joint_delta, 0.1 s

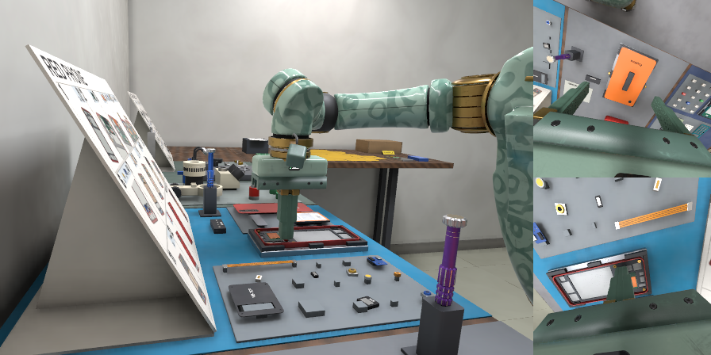R joints 99 52 -80 108 -133 116 -64, 535 -250 31, -1 0 -100, 99 -15 -1, 0. L joints 138 44 -95 97 159 -128 101, 535 224 234, 0 0 -100, 0 100 0, 110. Torso joints 143. Base. Camera 807 268 221, -40 -90 -18, -91 40 5

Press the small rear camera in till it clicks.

R509499504525502514518514 B500500500
